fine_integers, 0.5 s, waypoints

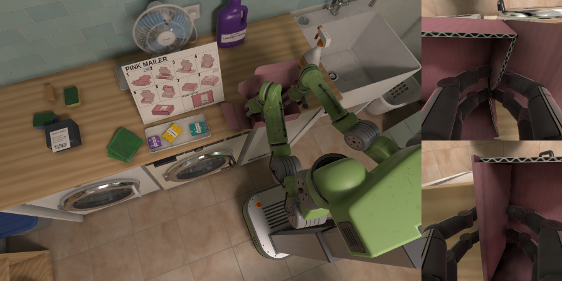R 516 -64 933, 7 -3 -100, 9 100 -3, 31, tips 18 -19 146, 18 27 146, -18 28 146, -18 -18 145. L 532 144 935, 20 5 -98, 9 99 7, 0, tips 17 7 147, 18 -7 146, -18 -8 145, -18 6 146. Base. Camera 64 549 2021, 34 -14 -93, -34 -94 2
51593,-6428,93334,1335,30674,-468,3056,1819,-1917,14558,1842,2739,14623,-1842,2767,14573,-1842,-1828,14527,53240,14373,93474,1358,29431,922,0,1749,676,14658,1842,-667,14592,-1842,-799,14530,-1842,578,14584,0,0,0

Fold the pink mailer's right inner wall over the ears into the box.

51528,-7018,93415,1350,30698,-70,914,1820,-864,14375,1842,1501,14355,-1842,1366,14324,-1842,-448,14197,53141,14321,92724,1374,29435,921,43,1848,-464,14112,1942,440,14188,-1742,771,13760,-1742,-1235,13575,0,3,-2
